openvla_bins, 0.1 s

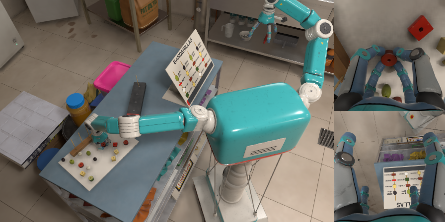R 516 -422 1473, 5 62 78, -97 20 -10, 126, tips 0 -73 123, 72 0 123, 0 72 123, -72 0 123. L -355 186 1527, 5 61 79, 100 2 -8, 25, tips 0 18 124, 19 0 124, 0 -20 124, -19 0 124. Base. Camera 1313, -5 -62 -78

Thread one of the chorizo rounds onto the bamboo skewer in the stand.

128 128 128 128 128 128 255 128 128 128 128 128 128 128 128 128 128 128 128 128 125 125 128 128 128 18 128 125 127 123 128 125 128 133 126 133 128 126 128 128 128
